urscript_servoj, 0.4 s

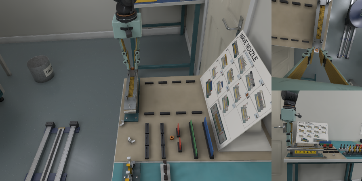R joints -38 54 79 0 46 -51, 756 573 111, 0 0 -100, -100 1 0, 24. Torso joints 223. Camera 868 -335 766, -9 73 -67, 100 4 -9
servoj([-0.6687, 0.9499, 1.3855, -0.0010, 0.8070, -0.8935])
rq_move(220)
set_torso([0.223])

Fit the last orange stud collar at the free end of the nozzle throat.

servoj([-0.6166, 0.9124, 1.4130, -0.0031, 0.8155, -0.8259])
